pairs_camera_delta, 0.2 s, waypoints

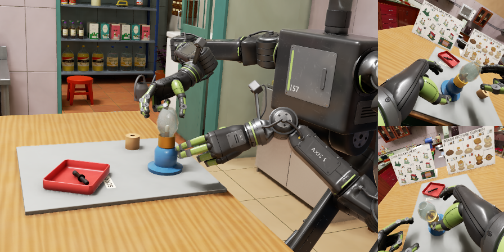R -64 -35 1181, -1 84 -55, -100 -5 -5, 74, tips 15 2 124, 23 91 125, 6 91 125, -10 41 65, -21 39 59. L 9 52 1111, -71 27 65, 63 -18 76, 71, tips 15 -4 124, 23 -90 126, 6 -90 126, -10 -40 66, -21 -39 60. Base. Camera 459, 7 -96 -29

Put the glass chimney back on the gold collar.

R: position x=-37 y=-41 z=+36 rotation rx=+0.7 ry=+0.1 rz=-0.3 grip=+1 thumb thumb_x=+0 thumb_y=+0 thumb_z=+0 index index_x=+1 index_y=+1 index_z=+0 middle middle_x=+0 middle_y=+1 middle_z=+0 ring ring_x=+0 ring_y=+0 ring_z=+1 little little_x=+0 little_y=+0 little_z=-1 | L: position x=+0 y=+0 z=+0 rotation rx=+0.0 ry=-0.7 rz=-0.6 grip=-1 thumb thumb_x=+0 thumb_y=+0 thumb_z=+0 index index_x=+0 index_y=+0 index_z=+0 middle middle_x=+0 middle_y=+0 middle_z=+0 ring ring_x=+0 ring_y=+0 ring_z=+0 little little_x=+0 little_y=+0 little_z=+0 | base forward=+0 left=+0 turn_left=+0.0
